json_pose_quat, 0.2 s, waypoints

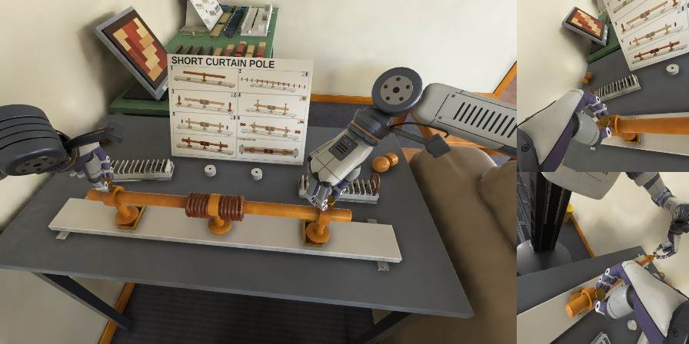R 451 -101 154, 1 -1 -100, -56 83 -1, 18, tips 13 29 124, 24 62 125, 6 61 124, -10 40 63, -21 39 57. L 449 367 155, -1 1 -100, -89 -45 0, 18, tips 16 -31 124, 24 -65 126, 7 -64 125, -10 -40 63, -21 -39 57. Base. Camera 129 7 558, 69 7 -72, 10 -100 0
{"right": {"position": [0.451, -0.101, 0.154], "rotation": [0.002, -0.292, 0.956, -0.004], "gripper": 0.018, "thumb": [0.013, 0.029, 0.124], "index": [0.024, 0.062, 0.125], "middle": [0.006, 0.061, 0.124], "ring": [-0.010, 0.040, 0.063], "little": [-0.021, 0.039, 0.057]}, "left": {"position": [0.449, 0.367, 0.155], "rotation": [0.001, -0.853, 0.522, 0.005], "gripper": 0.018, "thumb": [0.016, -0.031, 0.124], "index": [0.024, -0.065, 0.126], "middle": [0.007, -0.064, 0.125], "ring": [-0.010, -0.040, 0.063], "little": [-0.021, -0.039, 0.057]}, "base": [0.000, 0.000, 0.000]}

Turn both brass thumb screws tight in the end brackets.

{"right": {"position": [0.451, -0.101, 0.155], "rotation": [0.002, -0.048, 0.999, -0.001], "gripper": 0.003, "thumb": [0.017, 0.039, 0.122], "index": [0.023, 0.056, 0.124], "middle": [0.006, 0.058, 0.123], "ring": [-0.010, 0.040, 0.061], "little": [-0.020, 0.039, 0.056]}, "left": {"rotation": [-0.001, -0.698, 0.716, 0.002], "gripper": 0.003, "thumb": [0.015, -0.043, 0.121], "index": [0.023, -0.059, 0.124], "middle": [0.007, -0.058, 0.124], "ring": [-0.010, -0.040, 0.060], "little": [-0.021, -0.039, 0.055]}}
